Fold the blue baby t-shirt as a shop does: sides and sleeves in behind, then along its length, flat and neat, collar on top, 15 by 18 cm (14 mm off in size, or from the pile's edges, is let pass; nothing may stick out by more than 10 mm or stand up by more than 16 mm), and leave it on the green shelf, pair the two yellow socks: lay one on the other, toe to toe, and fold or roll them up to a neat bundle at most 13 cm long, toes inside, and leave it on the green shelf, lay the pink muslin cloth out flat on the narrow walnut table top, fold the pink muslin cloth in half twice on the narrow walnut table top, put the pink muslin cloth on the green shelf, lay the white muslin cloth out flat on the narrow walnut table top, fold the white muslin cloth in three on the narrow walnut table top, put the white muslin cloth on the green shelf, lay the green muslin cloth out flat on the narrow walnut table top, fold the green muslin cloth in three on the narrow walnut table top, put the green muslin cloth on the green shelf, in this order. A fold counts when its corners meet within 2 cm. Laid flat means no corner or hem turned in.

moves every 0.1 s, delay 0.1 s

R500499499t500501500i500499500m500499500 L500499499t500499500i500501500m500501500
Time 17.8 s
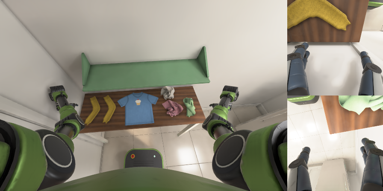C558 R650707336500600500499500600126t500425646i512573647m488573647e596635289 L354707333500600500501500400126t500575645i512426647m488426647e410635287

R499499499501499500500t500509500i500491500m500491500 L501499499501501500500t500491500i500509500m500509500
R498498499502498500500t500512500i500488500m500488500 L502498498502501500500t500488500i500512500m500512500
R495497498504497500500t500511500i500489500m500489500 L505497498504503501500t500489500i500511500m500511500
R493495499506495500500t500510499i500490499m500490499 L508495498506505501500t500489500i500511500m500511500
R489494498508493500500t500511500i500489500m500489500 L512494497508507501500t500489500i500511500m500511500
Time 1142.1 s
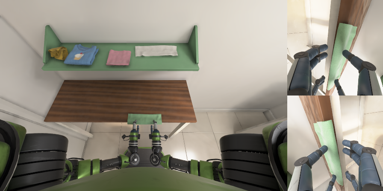C559 R518706308494546589493588454037t500473645i512526646m488527647e589650234 L484706308506546589493411546037t500527645i512473646m488473646e412651234

R500498508512501500500 L499498508513500500500
R502493507 L498494507508500500500
R504490504502500500500 L495490504502500500500
R507488502498500500500 L493488502497500500500
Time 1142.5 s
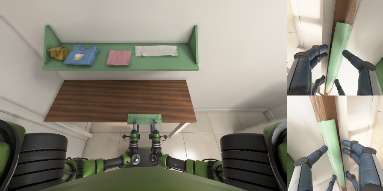C559 R518705310495534594493593465037t500473645i512526646m488527647e586651233 L484705310506534594493406534037t500527645i512473646m488473646e414652233

R509488500495500500500 L491488501495500500500
R511489500494500500500 L488489500494500500500
R512490500494500500500 L487490500494500500500
R513492500494500500500 L487491500494500500500
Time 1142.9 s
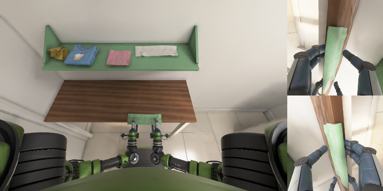C559 R521702311495539592493592461037t500473645i512526646m488527647e591648230 L481702311505539592493408539037t500527645i512473647m488473646e409649230

R512493500494499500500 L488493500494500500500
R510494500495499500500 L489494500495500500500
R508496500 L491496500496500500500
R506498500497500500500 L493497500
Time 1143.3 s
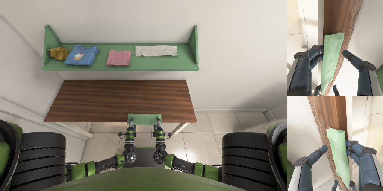C559 R525699311494545589493589454037t500473645i512526646m488527647e595646226 L477699311506545589493411546037t500527645i512473647m488473646e405647227

R505499500 L495499500498500500500
hold
hold
hold
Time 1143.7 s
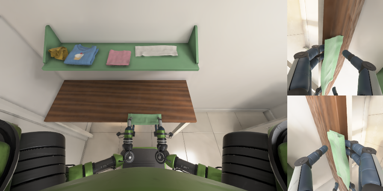C559 R526699311494547588493588453037t500473645i512526646m488527647e596645224 L475699311506547588493412547037t500527645i512473647m488473646e404646226

hold
R500499499t500505500i500495500m500495500 Lt500496500i500505500m500505500
hold
Rm500495500 L500499499t500496500i500505500
Rt500504500i500495500m500495500 Lt500496500i500505500m500505500
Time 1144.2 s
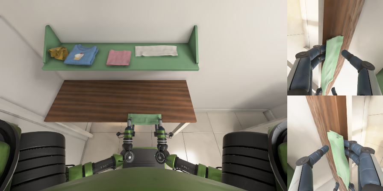C559 R526699311494547588493588453028t500477645i512522646m488522647e596645224 L475699311506547588493412547029t500524645i512478647m488478646e404646226

Rt500504500i500496500m500495500 Lt500496500i500505500m500505500
Rt500504500i500496500m500495500 Lt500496500i500505500m500505500
Rt500504500i500495500m500495500 L500500500t500496500i500505500m500505500
Rt500504500m500495500 Lt500496500i500505500m500505500
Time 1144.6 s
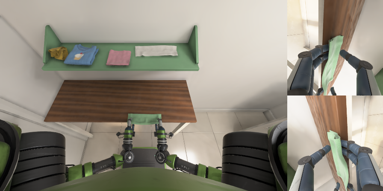C559 R526699311494547588493588453019t500481645i512518646m488517647e596645224 L475699311506547588493412547020t500519645i512481647m488483647e403646226

Rt500504500i500495500m500495500 Lt500496500i500506499m500505500
Rt500504500i500495500m500495500 Lt500496500i500507499m500505500
Rt500504500i500494500m500495500 Lt500496500i500507499m500505500
Rt500504500i500493499m500495500 Lt500496500m500505500
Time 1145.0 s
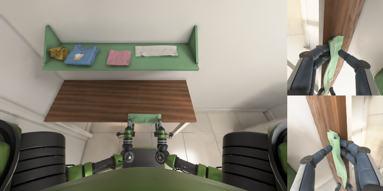C559 R526699311494547588493588453011t500486645i512517648m488512647e596645225 L475699311505547588493412547013t500515645i512482648m488488647e403646226

Rt500504500i500493499m500495500 Lt500496500i500508499m500505500
Rt500504500i500492499m500494500 Lt500496501m500505500
Rt500504500i500492499m500494500 Lt500496501i500508499m500505500
Rt500504500i500491498m500494499 Lt500496500i500509498m500505500
